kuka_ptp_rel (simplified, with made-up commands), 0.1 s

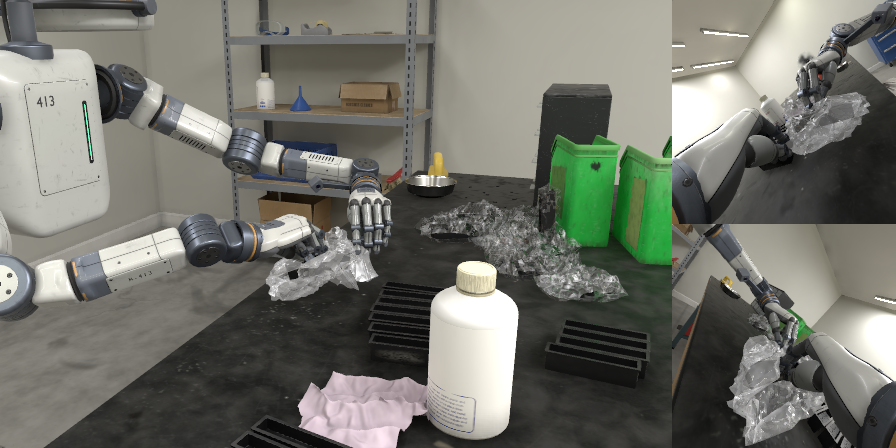R joints 31 14 -46 89 65 -31 -37, 485 122 66, 33 53 -78, 33 71 62, 0, tips 4 52 121, 23 53 123, 8 65 127, -10 43 56, -22 42 51. L joints 47 40 -33 42 126 -77 -95, 540 222 67, 23 -56 -79, -30 73 -61, 0, tips 15 -47 125, 22 -58 128, 4 -44 124, -12 -47 122, -28 -49 110. Torso joints 498. Camera 890 -741 425, -37 88 -29, 92 38 -1

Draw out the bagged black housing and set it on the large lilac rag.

R: PTP_REL {A1 -0.05, A2 -0.01, A3 -0.02, A4 0.00, A5 -0.03, A6 0.04, A7 -0.02}
R: GRIP(0.1)
R: SET_thumb({thumb_x 0.2, thumb_y -1.1, thumb_z 0.6})
R: SET_middle({middle_x 0.2, middle_y 1.0, middle_z 0.5})
L: PTP_REL {A1 -0.02, A2 -0.05, A3 0.01, A4 -0.14, A5 0.00, A6 -0.04, A7 -0.13}
L: SET_thumb({thumb_x -0.4, thumb_y 1.4, thumb_z 0.3})
